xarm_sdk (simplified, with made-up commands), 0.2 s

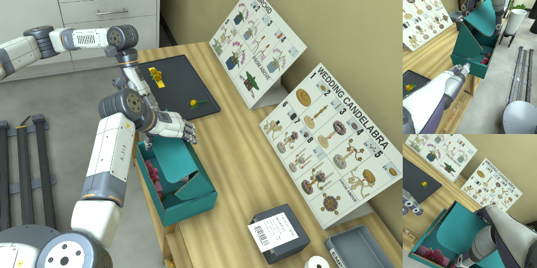R 578 87 1005, 7 4 -100, 95 29 8, 96, tips 15 -10 123, 22 98 127, 4 106 126, -13 107 122, -28 105 102. L 463 266 931, -42 -34 -84, -84 49 22, 30, tips 55 -104 74, 26 -143 97, 4 -153 102, -18 -145 97, -40 -124 84. Base. Camera 513 -462 1718, 17 61 -77, 98 -13 11
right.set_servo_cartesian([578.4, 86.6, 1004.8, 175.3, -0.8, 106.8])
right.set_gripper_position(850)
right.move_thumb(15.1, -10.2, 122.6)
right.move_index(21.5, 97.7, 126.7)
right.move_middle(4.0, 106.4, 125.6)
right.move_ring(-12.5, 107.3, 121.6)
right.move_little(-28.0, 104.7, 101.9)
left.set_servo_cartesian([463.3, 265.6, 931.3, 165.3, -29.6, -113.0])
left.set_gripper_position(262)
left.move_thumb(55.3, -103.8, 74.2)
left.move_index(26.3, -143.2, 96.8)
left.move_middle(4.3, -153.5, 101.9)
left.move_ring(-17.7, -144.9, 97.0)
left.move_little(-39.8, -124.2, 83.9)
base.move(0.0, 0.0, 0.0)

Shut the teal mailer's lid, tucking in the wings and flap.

right.set_servo_cartesian([579.3, 86.1, 1002.9, 175.8, -0.9, 106.9])
right.set_gripper_position(736)
right.move_thumb(14.7, -6.5, 123.5)
right.move_index(20.5, 93.7, 127.7)
right.move_middle(4.0, 105.9, 125.7)
right.move_ring(-12.5, 107.2, 121.6)
right.move_little(-27.9, 104.8, 102.0)
left.set_servo_cartesian([424.0, 263.9, 912.8, 172.3, -28.0, -123.8])
left.move_thumb(55.8, -103.3, 74.3)
left.move_index(26.2, -143.2, 96.8)
left.move_middle(4.3, -153.7, 101.5)
left.move_little(-39.6, -123.8, 84.9)
